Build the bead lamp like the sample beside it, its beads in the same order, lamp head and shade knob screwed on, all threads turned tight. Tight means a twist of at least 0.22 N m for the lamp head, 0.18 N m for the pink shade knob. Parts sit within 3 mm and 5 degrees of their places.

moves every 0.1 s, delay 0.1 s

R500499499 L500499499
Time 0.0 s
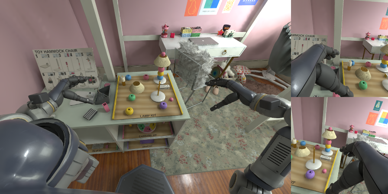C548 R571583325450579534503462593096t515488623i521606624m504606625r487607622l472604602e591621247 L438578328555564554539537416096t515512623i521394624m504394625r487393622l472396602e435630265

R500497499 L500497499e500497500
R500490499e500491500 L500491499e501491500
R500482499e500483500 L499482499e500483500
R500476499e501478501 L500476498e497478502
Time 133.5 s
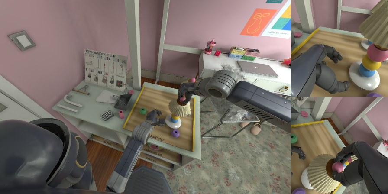C548 R551604338500600500492500600021t515528624i524564625m506565626r491541558l479540552e622557269 L527646333564574521521509403058t515490624i523417626m506417625r490460566l479461559e469626228

R502502501500553500500e457486546
R502501501500547500500r500501499l500501499
R502501500500527500500
R502501500500509500500
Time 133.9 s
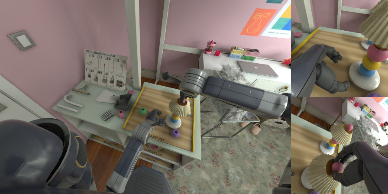C548 R551603338500600500562500578021t515528624i524564625m506565626r490541557l478541552e608553284 L527646333564574521521509403058t515490624i523417626m506417625r490460566l479461559e470626227

hold
hold
R501501501500499500500t500508498i499496499m500495498r500501500
R501502501500495500500t500502500i500499500m500499500r500501500
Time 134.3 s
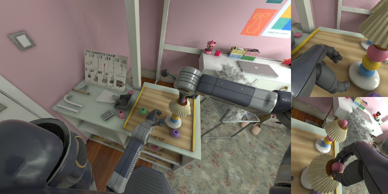C548 R551603338500600501568499573021t515528624i524564625m506565626r490542556l478542551e606553286 L527646333564574521521509403058t515490624i523417626m506417625r490460566l479461559e469626227

R502502501499476501500t500499500i500501500m500501500r500499500e512497489
R502501500499457501500t500498500i500503500m500503500r500499500
R502502500500450501500t499497500i500504500m500504500e528503469
R502502500500449500500t500495500i500506500m500506500r500500501l500500501
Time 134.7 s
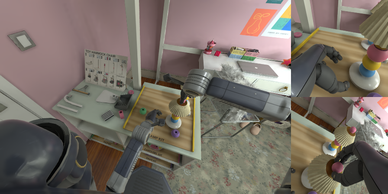C548 R551604338500600500539500592025t516526625i524566625m506566626r490542556l478542551e614554278 L527646333564574521521509403058t515490624i523417626m506417625r490460566l479461559e470626227

R501502501500452500500t500496500i500505500r500500503l500498504e518502474
R500501502500456501500t500497500m500503499r500499503l500499503 Le498499495
R501501502500458501500r500499507l501498505
R502501501500459501500r500499505l500500503
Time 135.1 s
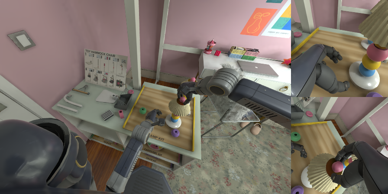C548 R551603338501600499468501595035t515522624i524571625m506572626r490541559l478541554e624556266 L527646333564574521521509403058t515490624i523417626m506417625r490460566l479461559e469626228

R503502501500459501500t500502500i500499500m500499500l501499505
R502501502500458500500t500510500i500490500m500491500r500500503
R501502502500455500500t500511500i500489500m500488500e483522523
R501502501500452500500t500503499i499498499m500499499
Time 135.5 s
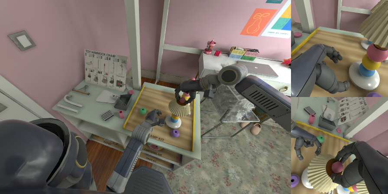C548 R551603338500600499418501558031t515524625i524570626m506570625r490540564l479539559e623566267 L527646333564574521521509403058t515490624i523417626m506417625r490460566l479461559e469626228

R501502501500449500500t500507498i499499499m500500499r500500499l500500499
R501502501500455500500t500511496i499498498m500498498r500500497l500500497
R501501502501476500500t500511497l501500497
R502501502501503500500t500510497i499496499m500496499r500500497e502495499
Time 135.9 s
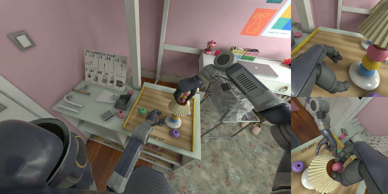C548 R551604338500600499401500489022t516529624i524565625m506567625r490540564l479539558e612571279 L527646333564574521521509403058t515490624i523417626m506417625r490460566l479461559e469626227

R502502501500529499500t499509498r500500497l501501498e518499480
R502502500500546499500t499506499i500498500m500497499l500500498
R502501501500550500500i500498500r500500497l500500498e523493471
R501501503500549501500r500500497l500500498
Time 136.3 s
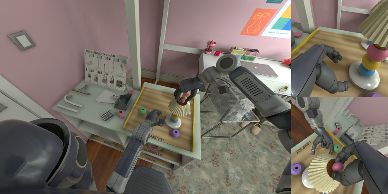C548 R551604338501600500403501524022t516529624i523565625m507567625r491540561l479540555e618571273 L527646333564574521521509403058t515490624i523417626m506417625r490460566l479461559e469626227

R501502503500545501500l500501498
R501501502501541500500t500507498r499501498l500501498e508469492
R502501502500541500500t501509498i499497499m499496499l500501498e502462502 Le498498495
R502502502500541501500t501508498i499498499
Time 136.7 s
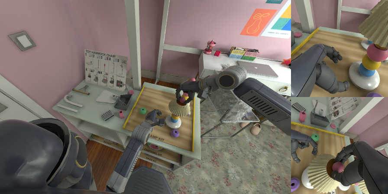C548 R551604338501600500440500580022t515529624i524564625m507567625r490540558l479541553e624565264 L527647333564574521521509403058t515490624i523417626m506417625r490460566l479461559e469626228

R502502502500542501500t501506498m500497499r500501499l500501499
R503502502500545500500t501508498m500497499l500501499e479477530
R503502502500548500500t500506498r500501499
R502501502500551500500t500506499r500502499e462484544
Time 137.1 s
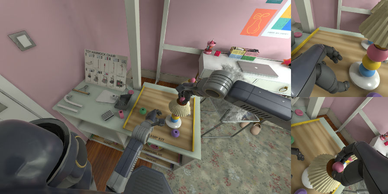C548 R551604338500600500501500600022t516529624i523565625m506567625r490542557l478542551e621554270 L527646333564574521521509403058t515490624i523417626m506417625r490460566l479461559e469626228

R502501502500553500500r500501500
R502501501500539500500t500503500i500499500m500499500e465495533
Rt500501500i500501500m500501500r500499500
R503502500499489500500t501499500i500502500m500502500r500499500
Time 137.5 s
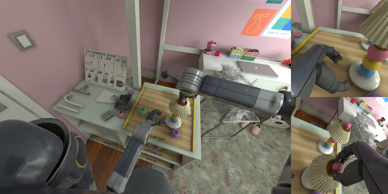C548 R551604338500600501565500576023t516528624i523565625m506566625r490543556l478542551e608551285 L527646333564574521521509403058t515490624i523417626m506417625r490460566l479461559e470626227

R503502500499465500500t501498499i500503500m500503500e520497481
R502502500500451501500t500497499i500504500m500504500
R501502500500446501500i500503500m500502500e528503466
R501502501500448501500t499497500m500501500r500499502l500499501e521499470
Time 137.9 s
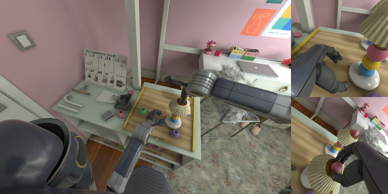C548 R551604338500600500529500596028t517526624i524568625m506569625r490542556l478542551e616552276 L527646333564574521521509403058t515490624i523417626m506417625r490460566l479461559e469626227

R500501501500454501500i500502500m500501500r500499504l500498504
R500501501500458501500t499498501l501497504
R501501502501459501500r500499506l501499505
R502501502501460501500
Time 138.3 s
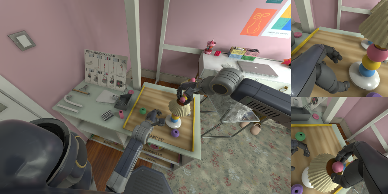C548 R551604338500600499459501591033t516523624i524571625m506571625r490541560l478540554e624556265 L527646333564574521521509403058t515490624i523417626m506417625r490460566l479461559e469626228

R502501502500459500500t499506500i500496501m500495501r500500505l500500504
R502501502500455500500t500511500i500490501m500489501e485525521
R502502501500452500500t500506499i500490500m500490500
R502503501500449500500t500500499
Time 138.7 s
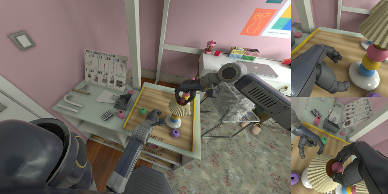C548 R551603338500600499412500548026t515527625i524568626m506567626r490540565l478539559e621568268 L527646333564574521521509403058t515490624i523417626m506417625r490460566l479461559e469626228

R501502501500450500500t500504499i500498499m500498499e471494536
R502502501500469500500t500510498i499498499m500497498r500500498l501500499
R503501501501494500500t500514497i499498499m500497498r500500497l501500497
R503501501501522499500t499514497i499496499m500496498
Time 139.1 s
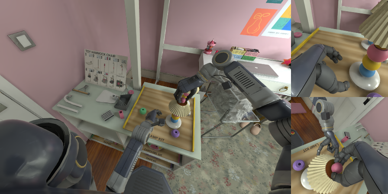C548 R551604338500600499401500485022t516526625i524563625m506564626r490540566l479539559e612569280 L527646333564574521521509403058t515490624i523417626m506417625r490460566l479461559e469626227

R502502501500543499500t499510498i500497499r500500497e524499472
R501502501500550500500r500500497l500500498
R502502501500549501500t501508498l500500498e520486474
R502502502500546501500t502510498i499496499m500494498r500500497l501501498 L502501502
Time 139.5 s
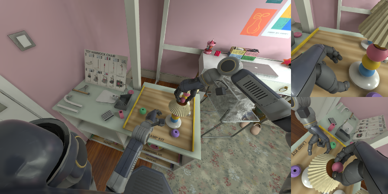C548 R551604338501600500407501536021t514528624i524564625m506565626r490540562l479539556e620570270 L527646333564574521521509403058t515490624i523417626m506417625r490460566l479461559e469626228

R502501502500541501500t502511497i499495499m500493498l501501498
R501501501500539500500t501510498i499496499m500494498r500501497l500501498e503468499
R502502501500540500500t501509498l500500498e497463507
R502502501500540501500l500501498
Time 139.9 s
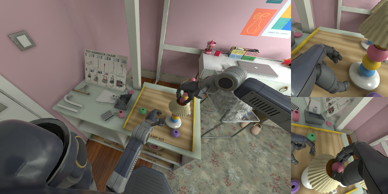C548 R551604338500600500448500585021t515528624i524564625m507565626r491540559l479540553e624561264 L527646333564574521521509403058t515490624i523417626m506417625r490460566l479461559e469626228

R502502501500542501500r499501499l500501499e483475524
R502502501500545500500r499501499
R502502501499549500500t502510498
R502502501499552500500t502511497m499493497r500501499e458486545
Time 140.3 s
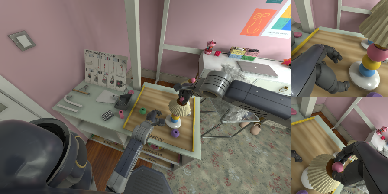C548 R551604338500600500510500600021t515528625i524564625m507565626r490542557l479541552e619551272 L527646333564574521521509403058t515490624i523417626m506417625r490460566l479461559e469626228

R502501501500548500500t501512496i499495498l500500499
R501501500500529500500t501512497r500501499
R502501500500510500500t500509498i499496499m500495498
Rt501508498
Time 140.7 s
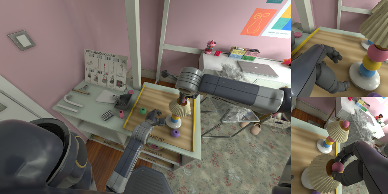C548 R551604338500600500567500574021t515529624i524564625m506565625r490542556l478541551e607548285 L527646333564574521521509403058t515490624i523417626m506417625r490460566l479461559e470626227

hold
Rt501510497m500494498
Rt501508498m500495498
R501502501500499500500t500503500i500498500m500498500
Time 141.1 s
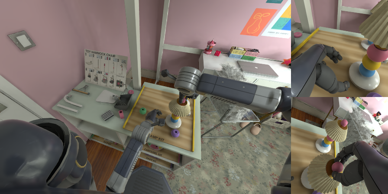C548 R551603338500600500568500573021t515528624i524564625m506565625r490543556l478541551e606548285 L527646333564574521521509403058t515490624i523417626m506417625r490460566l479461559e469626227

R502501501500496500500t500499500i500501500m500501500
R502501500499479500500t500498500i500502500m500502500e510496491
R502502501499459501500t500497500i500504500m500503500
R502502501500450501500t500496500i500504500m500504500e530503468
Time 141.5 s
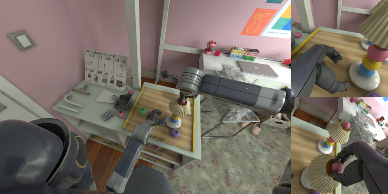C548 R551604338500600500557500582025t516527625i524566626m506566626r490543556l478541551e609548282 L527646333564574521521509403058t515490624i523417626m506417625r490460566l479461559e470626227

R502502500500449501500t500495500i500505500m500505500r500498503l501498502e525500468
R501502500500452501500t500497500r500498506l500498505e519502473
R500501502500457501500r500499505
R501501502500459501500r500500503
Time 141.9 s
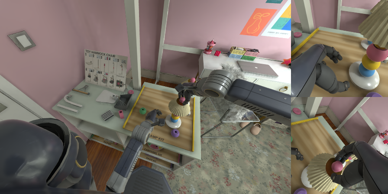C548 R551604338500600499485501599034t516522625i524571626m506571626r490541559l479540553e622551268 L527646333564574521521509403058t515490624i523417626m506417625r490460566l479461559e469626228

R502502501500460501500r500500502l501500502
R502502501501460500500r500500502e498518504 Le497498495
R502501502501458500500t500509500i500492500m500492500r500499504l501500504e491524514
R501501502500454500500t500503499i500498499m500498499e484527523
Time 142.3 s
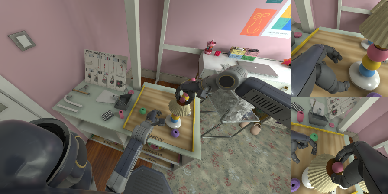C548 R551604338500600500431500572035t515522625i524572626m506572626r490541562l479539556e624561264 L527646333564574521521509403058t515490624i523417626m506417625r490460566l479461559e469626228

R502503501500451500500t499501500i500498500m500498500
R502502501500448500500t499500500i500494500m500494500r500500501
R501501501500453500500t500499500i500496500m500495500e472495534
R501501501500474499500i500494500m500494500
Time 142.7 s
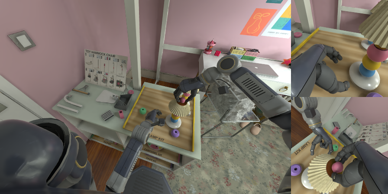C548 R551604338499600499400500507028t515525624i524567626m506568626r490540566l479539560e616570276 L527646333564574521521509403058t515490624i523417626m506417625r490460566l479461559e469626228

R502502501500500499500t500504499i499499499m500499499
R503502501500527499500t500509498i499497499m500497498r500500499l500500499e516500482
R503502501500545500500t501513498i499496499m500496498r500500497l500500497
R503502501501549500500i499494499m500494498l501500497e524492470
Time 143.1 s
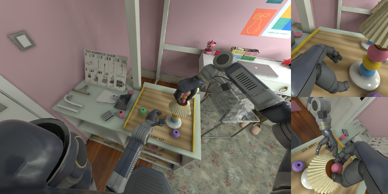C548 R551604338501600499400501502023t514526624i524564625m506564625r490540566l479539560e615569276 L527646333564574521521509403058t515490624i523417626m506417625r490460566l479461559e469626227

R502502501501548500500i499494498r500500497
R501502501500544501500t502509498i499493498m499493497r500500497l501501498e513477483
R501502501500541501500l500500498
R502502501500539500500r500500497l500500498e501463500
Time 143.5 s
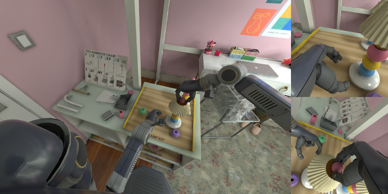C548 R551604338500600499426500567021t514528624i524563625m506564625r490540562l479539556e624565265 L527646333564574521521509403058t515490624i523417626m506417625r490460566l479461559e469626228

R502502500500539500500t503510498m500494498r500500497l500500498
R501502500501540500500e488468516
R501502501500542500500r500501497l500501498
R501502500500545500500
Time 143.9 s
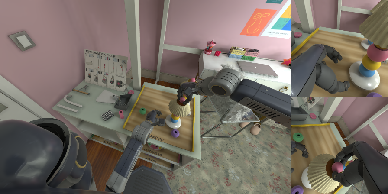C548 R551604338500600500478500598021t514528624i524563625m506564625r490540559l479540554e623552266 L527646333564574521521509403058t515490624i523417626m506417625r490460566l479461559e469626228

R501502500500549500500e465483541
R501502501500552500500r499501499l500501498
R501502500500547499500t502506499i499496499m500496499l500501499e458491540
R501502500500526499500t500502500i500499500m500499500r500500501l500500501
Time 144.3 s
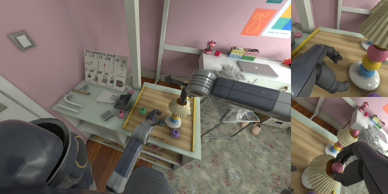C548 R551604338499600500549500587021t515527624i524563625m506564625r490541557l479541552e611547280 L527646333564574521521509403058t515490624i523417626m506417625r490460566l479461559e469626228

R501502500499500499500t500499500i500501500m500501500r501499501l500499501
R502502500499473500500t500498500i500503500m500503500
R502502500499455500500t500497500i500504500m500504500e527503474
R501502500500449500500t500495500i500506500m500506500l501500501e528504469
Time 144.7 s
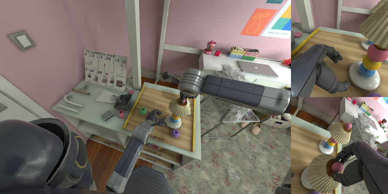C548 R551604338500600500553500585025t515526625i524566626m506566626r491540558l478540552e611547281 L527646333564574521521509403058t515490624i523417626m506417625r490460566l479461559e469626227

R501502501500450500500i500505500r500499502l501499504e523501470
R501501502500454501500r499501505
R501501502500459501500r499501505l500499502e511509484
R502501502500461501500r499500504l500500502
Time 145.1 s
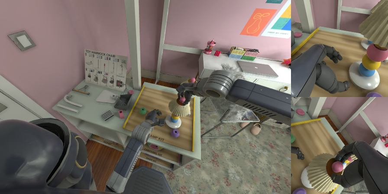C548 R551604338500600500481500598035t514522625i524571626m506571626r491540560l479540555e622550267 L527646333564574521521509403058t515490624i523417626m506417625r490460566l479461559e469626228

R502501501500461500500r500499503
R502501501500461500500r500500502l500500502
R502501502500459500500t501510500i500491500m500491500r500500503l500500503e491535514
R502502502500455500500t501504499i499498499m500498499r500500502
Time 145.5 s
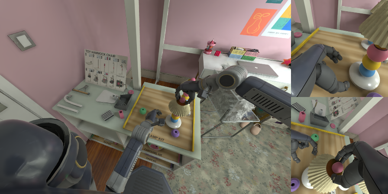C548 R551604338500600499429500571035t514521625i524572626m506572626r490540564l479539557e624560264 L527646333564574521521509403058t515490624i523417626m506417625r490460566l479461559e469626228

R502503501500451500500t500502500i500497500m500498500
R501502501500448500500t499500500i500494500m500494500
R501502501501455500500t500499500i500496500m500495500
R502501502501476500500i500494500m500494500
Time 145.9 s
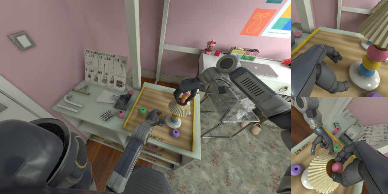C548 R551604338500600499400500505027t515525624i524567626m506567626r490540566l478539560e615570276 L527646333564574521521509403058t515490624i523417626m506417625r490460566l479461559e469626228

R503501501500503499500t500505499i499499499m500500499
R503502501500529499500t500510498i499497499m500498499r500501498l501500498e517497482
R503502501500545499500t501514497i499495498m500496497r500500497
R502501500500549500500t502512497i499494498l501500497e523491471
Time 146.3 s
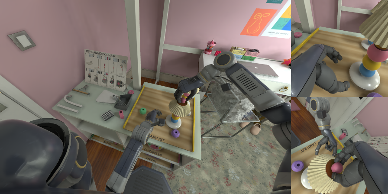C548 R551604338500600500400500496023t515525624i524563626m506564626r490540566l478539560e616570276 L527646333564574521521509403058t515490624i523417626m506417625r490460566l479461559e469626227

R501502501500548501500t503510498i499493498m500494497r500500497
R501501501500544501500t503509498r500500497l501500497e513477483
R501501501501540500500m500494498r500500497
R501501501501539500500r500500497l500500498e501463500
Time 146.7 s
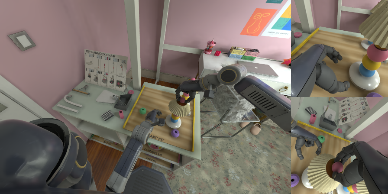C548 R551604338500600499427501569021t514528624i524564625m506564625r490540562l479539556e624566265 L527646333564574521521509403058t515490624i523417626m506417625r490460566l479461559e469626227

R502501500500540500500r500500497l500500498 Le499501495
R501501500500540500500
R501502501500542500500r500501497l500501498
R501502501500546500500
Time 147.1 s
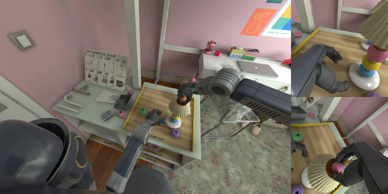C548 R551604338500600500479501598021t514528624i524564625m506564625r490540559l479540554e623552266 L527646333564574521521509403058t515490624i523417626m506417625r490460566l479461559e469626227

R501502500500549500500
R501501500500552500500t503510498r499501499l500501499e458489544
R501501500500545500500
R501501500500525499500
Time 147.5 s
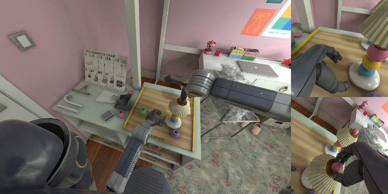C548 R551604338499600500551500586021t514528624i524564625m506564625r490541557l479541552e611548281 L527646333564574521521509403058t515490624i523417626m506417625r490460566l479461559e469626227

Rr500502499l500501499
hold
hold
Rt501506499i499496499m500497499
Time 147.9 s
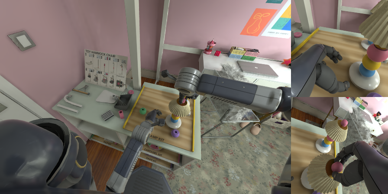C548 R551604338500600501568500573021t515528624i524564625m506564625r490543556l478542551e606548285 L527646333564574521521509403058t515490624i523417626m506417625r490460566l479461559e469626227

R501501501500495500500t500501500i500499500m500499500r500499500
R501502501500476500500t500499500i500501500m500501500e511494489
R501502501499458501500t500498500i500502500m500503500
R502502500499450501500t500496500i500504500m500504500e530505468
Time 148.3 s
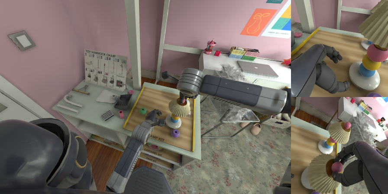C548 R551604338500600500555499583023t515527624i524565626m506565625r490542556l478542551e610547282 L527646333564574521521509403058t515490624i523417626m506417625r490460566l479461559e469626227

R502502500500449500500t500494500i500507500m500506500r500499502l500499501e526503468
R501501501501453500500t500496500r500499504l501498505e519503474
R501502501500458501500r500499507l500498503
R502502501499461501500r500499506l501498506
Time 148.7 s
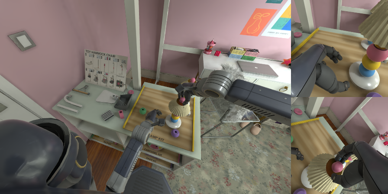C548 R551604338501600500484500599034t515522624i524571626m506571625r490541558l478541552e622550267 L527646333564574521521509403058t515490624i523417626m506417625r490460566l479461559e469626228

R502502502500462501500
R502501502500462500500r500500502
R502501501500460500500t500508500i499492500m500493500r500500503l500500503e491528514
R501502501500455500500t500505500i499495500m500496500l500500502e484532522
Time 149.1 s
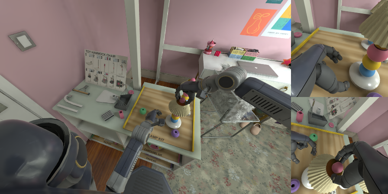C548 R551604338500600499432500573036t515521624i524572626m506572625r490540564l479539558e624560264 L527646333564574521521509403058t515490624i523417626m506417625r490460566l479461559e469626228

R502503501500451500500t501506499i499496499m500497499r500500501l500500501
R502502501500448500500t500502500i500494500m500495500
R502501502501452500500t500499500e472495535
R501501502501472500500
